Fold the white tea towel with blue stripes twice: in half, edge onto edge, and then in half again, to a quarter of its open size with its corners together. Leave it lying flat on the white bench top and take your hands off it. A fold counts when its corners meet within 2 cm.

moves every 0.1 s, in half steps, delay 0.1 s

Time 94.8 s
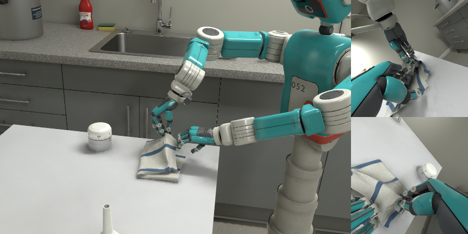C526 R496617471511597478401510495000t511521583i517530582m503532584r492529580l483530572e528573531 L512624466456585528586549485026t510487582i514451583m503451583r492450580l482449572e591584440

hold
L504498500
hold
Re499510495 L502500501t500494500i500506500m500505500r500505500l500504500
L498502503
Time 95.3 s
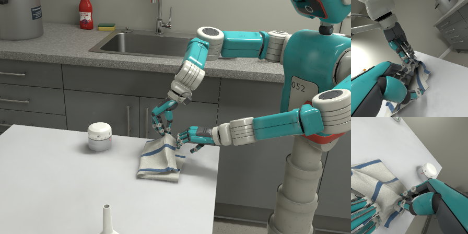C526 R496618471510597478401510495000t511521583i517530582m503532584r492529580l483530572e528574531 L512625466456585528586549485024t510486582i514453583m503452583r492452580l482450572e591584440

L492504505t500494500i500506500m500505500r500505500l500504500
L491508507t501495499i500503499m500502499r500507500l500508500
L493514508t500498500i500501500m500502500r500504500l500505500
L495514504r500501500l500501500
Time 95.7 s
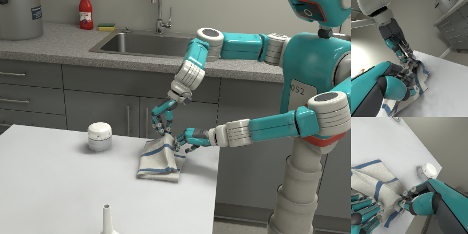C526 R496617471510597478401510495000t511521583i517530582m503532584r492529580l483530572e528574531 L510626467456585528586549485012t510480582i514458583m503457582r492458580l481457572e589586442

L498512503
L501508503
L503506502
hold
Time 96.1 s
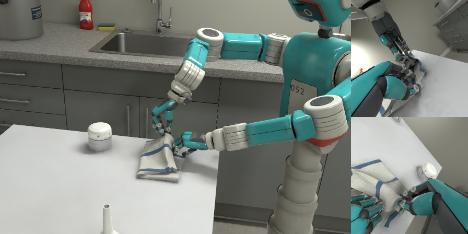C526 R496617471510597478401510495000t511521583i517530582m503532584r492529580l483530572e528574531 L509629467456585528586549485011t510479582i514458583m503458583r492458580l481456572e588589444

Lt500502500
hold
Lt499504501
L502498504
L501498510t499505501
L500500516
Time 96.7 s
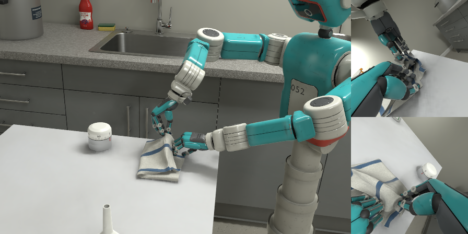C526 R496617471510597478401510495000t511521583i517530582m503532584r492529580l483530572e528574531 L509629467456585528586549485010t510478582i514458583m503458583r492458580l481456572e588589444

L498500520t500505501
L497500521t500506501
L497500521
L498500520t500507502
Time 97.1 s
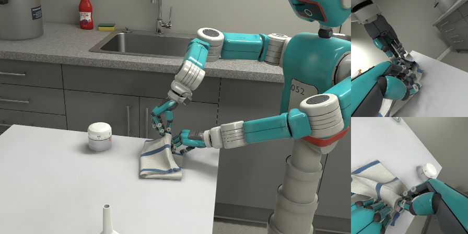C526 R496617471510597478401510495000t511521583i517530582m503532584r492529580l483530572e528574531 L507629471456585528586549485010t509478581i514458583m503458583r492458580l481456572e586589445

L498500515
L501498510t500508502
L503494506
L505490503t501508501
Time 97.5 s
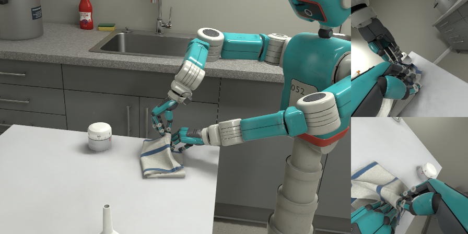C526 R496617471511597478401510495000t511521583i517530582m503532584r492529580l483530572e528574531 L507629473456585527586549485012t509480582i514458583m503458583r492458580l481456572e585588447

L511484502t501507501
L520478498t501505500
L530476497t500498500
L530478497t500495499
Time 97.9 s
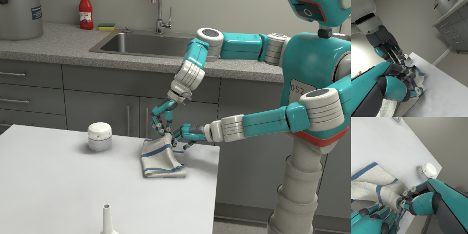C526 R496617471511597478401510495000t511521583i517530582m503532584r492529580l483530572e528574531 L510625473456585528586549485018t510486583i514458583m503458583r492458580l481456572e587584444

L519486500t500495499
hold
hold
R502494501502498501500 L504498505487502499500t500503500i500497500m500496500r500496500l500496500
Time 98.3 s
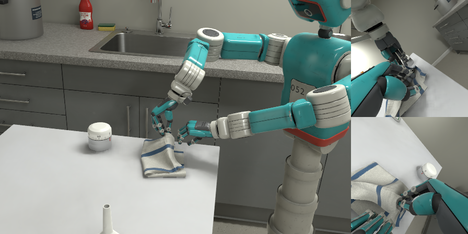C526 R496617471511597478401510495000t511521583i517530582m503532584r492529580l483530572e528574531 L512624473456585528586549485013t510481582i514458583m503458583r492458580l481456572e588582442

R499490502503498502500 L507498509472504497500t499511500i500488500m500488500r500490500l500490500
R497488501505498503500 L507498509465504496500r500490500l500490500
R497488501505498503500 L506498510465504496500r500492500l501493499
R500490500503498502500 L504498509464504497500t500503500
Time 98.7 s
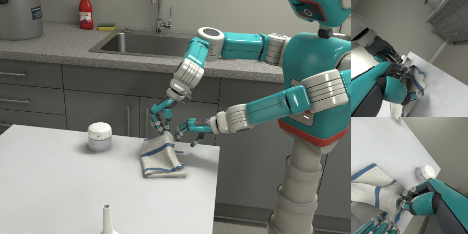C526 R495615471509598481401508494000t511521583i517530582m503532584r492529580l483530572e529573530 L512624474459591509586542473034t509491582i514447583m503447583r492448580l481446572e584572448

R500492500503498502500 L504498509463504496500
R502492501 L502498508464504495500l500499500
L502500508465504496500e479474551
L501500510465504496500e481484547
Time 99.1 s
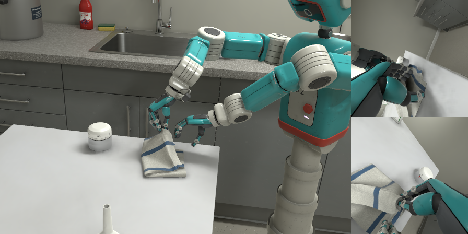C526 R494614471509598483401507493000t511521583i517530582m503532584r492529580l483530572e529573529 L512624475461591486587530460036t510492582i514446583m503446583r492446581l482444572e580563458

R503498499 L499502509464504495500e482490550
L497502510464504495500e482498550
L496504511465504496500e485504545
L495504513467504497500e489510535
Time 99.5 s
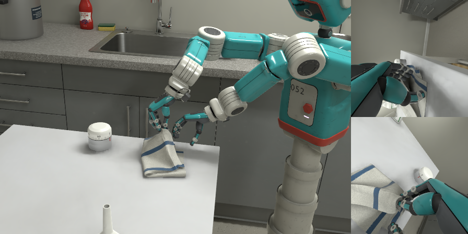C526 R494614471509598483401508493000t511521583i517530582m503532584r492529580l483530572e529573529 L511625477464587466586517452036t510492582i514446583m503446583r492446581l482444572e577561466

L492506509469502498500e488520528
L487512499480502498500e488532512
L481518489e489544496
L484518488e491540495
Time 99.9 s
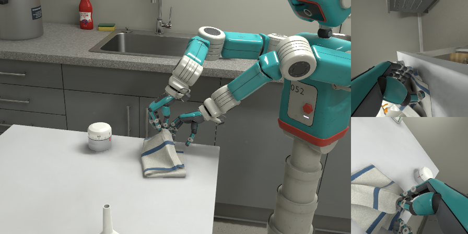C526 R494614471509598483401507493000t511521583i517530582m503532584r492529580l483530572e529573529 L507627477465580451585506448036t510492582i514446583m503446583r492446581l482444572e575564471

L491514495e494532499
L500512500e499522497
L504508500e497522494
L505504499e498512499
